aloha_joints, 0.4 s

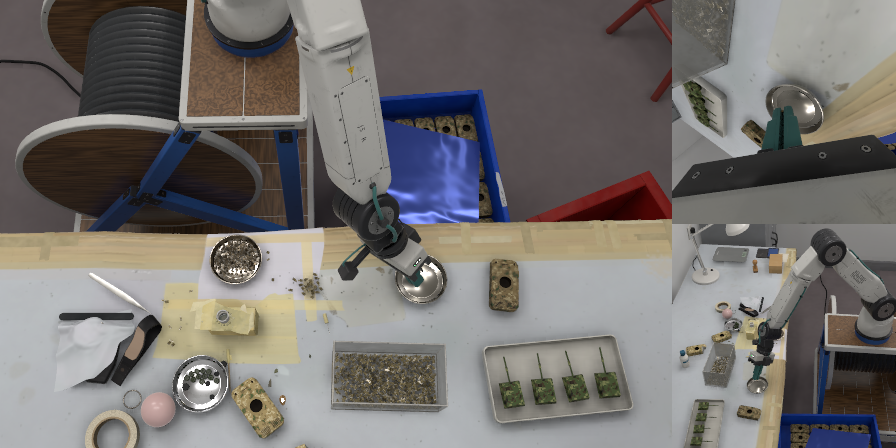R joints 67 35 117 -102 -18 -7, 531 -563 45, 43 -25 -87, -60 64 -48, 3. Camera 363 -889 1136, 3 37 -93, 100 -3 2
[1.175, 0.608, 2.045, -1.772, -0.313, -0.123, 0.03]

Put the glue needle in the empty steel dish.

[1.175, 0.652, 2.040, -1.648, -0.307, -0.254, 0.00]
